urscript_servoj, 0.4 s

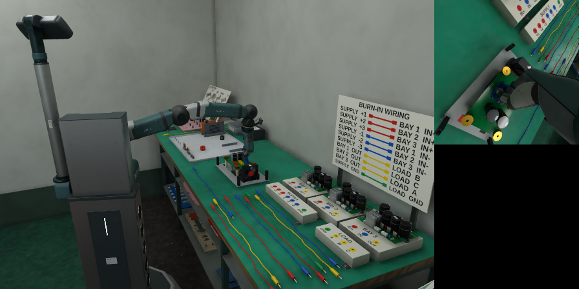R joints 76 67 32 90 89, 253 -634 911, 55 27 -79, -79 -11 -60, 0, tips 36 55 114, 20 41 116, 6 35 74. Torso joints 581. Base. Camera -1343 -415 1527, 94 -5 -33, -6 -100 -3
servoj([1.3265, 1.1673, 0.5595, 1.5675, 1.5589])
rq_move(255)
set_thumb([0.036, 0.055, 0.114])
set_index([0.020, 0.041, 0.116])
set_middle([0.006, 0.035, 0.074])
set_torso([0.581])
set_base([0.000, 0.000, 0.0000])

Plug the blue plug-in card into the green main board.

servoj([1.3264, 1.1722, 0.5690, 1.5513, 1.5548])
set_thumb([0.028, 0.054, 0.116])
set_index([0.020, 0.043, 0.117])
set_middle([0.005, 0.035, 0.074])
set_base([0.000, 0.000, -0.0002])
